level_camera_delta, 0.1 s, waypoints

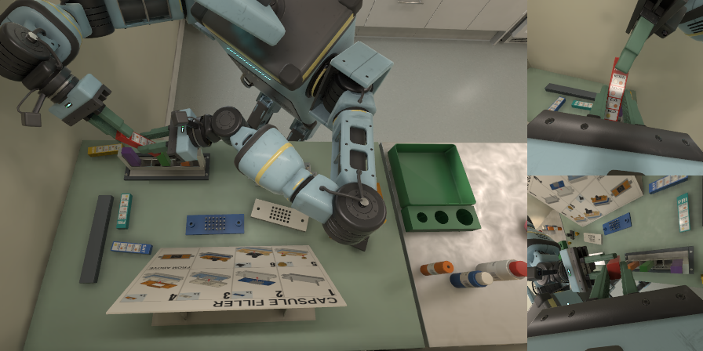R -280 522 327, 57 79 -24, -82 57 -6, 19. L -242 559 327, -96 28 -6, -6 1 100, 25. Base. Camera 799, 5 91 41, 100 -6 0

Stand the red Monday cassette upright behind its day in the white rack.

R500501500500500501496 L500500500500500500521 B500500500
